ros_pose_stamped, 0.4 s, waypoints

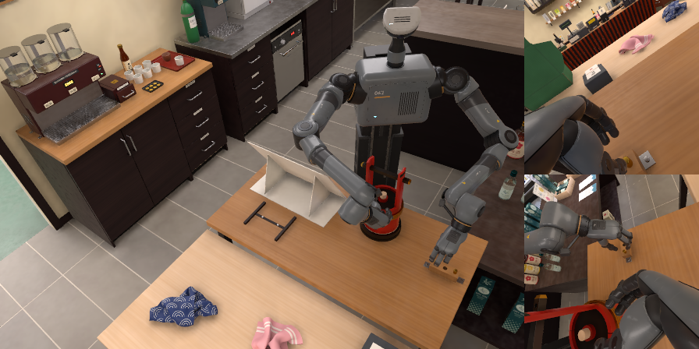R 535 -117 274, -91 22 -35, 41 57 -71, 43, tips 17 17 123, 26 76 125, 6 77 125, -13 40 67. L 623 85 87, -6 -9 -99, -80 60 0, 30, tips 17 -23 123, 26 -70 125, 6 -69 124, -13 -40 66. Base. Camera 1499 -364 1361, -73 -11 -68, -4 99 -12
right_pose: {position: {x: 0.5349, y: -0.1170, z: 0.2744}, orientation: {x: -0.431, y: -0.699, z: 0.176, w: 0.543}}
right_gripper: {position: 0.0425}
right_thumb: {thumb_x: 0.0168, thumb_y: 0.0172, thumb_z: 0.1231}
right_index: {index_x: 0.0262, index_y: 0.0760, index_z: 0.1247}
right_middle: {middle_x: 0.0056, middle_y: 0.0765, middle_z: 0.1246}
right_ring: {ring_x: -0.0131, ring_y: 0.0403, ring_z: 0.0668}
left_pose: {position: {x: 0.6228, y: 0.0852, z: 0.0873}, orientation: {x: 0.446, y: -0.893, z: 0.024, w: 0.048}}
left_gripper: {position: 0.0298}
left_thumb: {thumb_x: 0.0170, thumb_y: -0.0235, thumb_z: 0.1233}
left_index: {index_x: 0.0256, index_y: -0.0701, index_z: 0.1248}
left_middle: {middle_x: 0.0056, middle_y: -0.0695, middle_z: 0.1244}
left_ring: {ring_x: -0.0131, ring_y: -0.0402, ring_z: 0.0664}
base: {forward: 0.0000, left: 0.0000, turn_left: 0.000}

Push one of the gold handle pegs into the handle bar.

right_pose: {position: {x: 0.5341, y: -0.1164, z: 0.2747}, orientation: {x: -0.431, y: -0.699, z: 0.176, w: 0.543}}
right_gripper: {position: 0.0430}
right_thumb: {thumb_x: 0.0169, thumb_y: 0.0173, thumb_z: 0.1231}
right_index: {index_x: 0.0261, index_y: 0.0757, index_z: 0.1247}
right_middle: {middle_x: 0.0056, middle_y: 0.0764, middle_z: 0.1246}
right_ring: {ring_x: -0.0131, ring_y: 0.0403, ring_z: 0.0669}
left_pose: {position: {x: 0.6153, y: 0.0880, z: 0.0504}, orientation: {x: 0.446, y: -0.893, z: 0.024, w: 0.047}}
left_gripper: {position: 0.0297}
left_thumb: {thumb_x: 0.0171, thumb_y: -0.0240, thumb_z: 0.1233}
left_index: {index_x: 0.0257, index_y: -0.0697, index_z: 0.1249}
left_middle: {middle_x: 0.0056, middle_y: -0.0696, middle_z: 0.1244}
left_ring: {ring_x: -0.0131, ring_y: -0.0402, ring_z: 0.0663}
